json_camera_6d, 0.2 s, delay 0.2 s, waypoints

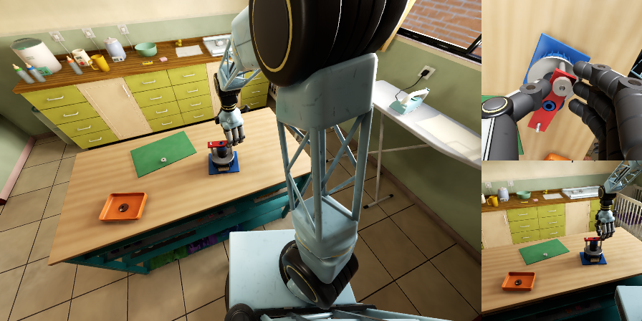R -50 -107 825, 0 61 80, 50 69 -52, 30, tips 0 -27 177, 30 23 178, 0 26 179, -30 22 178. Camera 784, 0 -61 -79
{"arm": {"position": [-0.050, -0.107, 0.825], "rotation": [0.864, -0.399, 0.306, 0.503, 0.689, -0.523], "gripper": 0.030, "thumb": [0.000, -0.027, 0.177], "index": [0.030, 0.023, 0.178], "middle": [0.000, 0.026, 0.179], "ring": [-0.030, 0.022, 0.178]}}

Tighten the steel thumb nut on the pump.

{"arm": {"position": [-0.049, -0.107, 0.825], "rotation": [0.801, -0.474, 0.364, 0.598, 0.638, -0.484], "gripper": 0.034, "thumb": [0.000, -0.030, 0.176], "index": [0.030, 0.026, 0.178], "middle": [0.000, 0.028, 0.178], "ring": [-0.030, 0.027, 0.178]}}
